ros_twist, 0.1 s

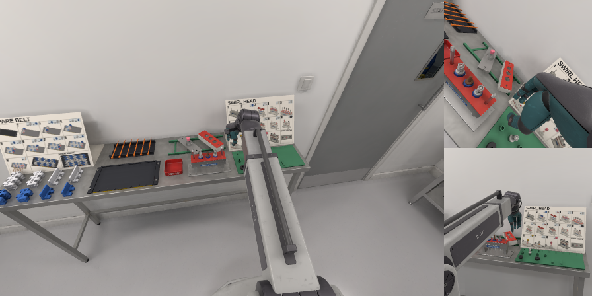R 716 -40 179, 0 0 -100, 98 18 0, 32, tips 15 24 122, 21 71 124, 4 71 123, -13 72 120, -28 74 108. Base. Head -12 43. Camera 35 153 786, 72 -15 -68, -21 -98 0

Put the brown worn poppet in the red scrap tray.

twist: {linear: {x: -0.007, y: 0.248, z: 0.015}, angular: {x: -0.01, y: -0.02, z: 0.49}}
gripper: {position: 0.032}
thumb: {thumb_x: 0.000, thumb_y: 0.000, thumb_z: 0.000}
index: {index_x: 0.000, index_y: 0.000, index_z: 0.000}
middle: {middle_x: 0.000, middle_y: 0.000, middle_z: 0.000}
ring: {ring_x: 0.000, ring_y: 0.000, ring_z: 0.000}
little: {little_x: 0.000, little_y: 0.000, little_z: 0.000}
cmd_vel: {linear: {x: 0.000, y: 0.000}, angular: {z: 0.00}}
head: {pan: 0.00, tilt: 0.00}
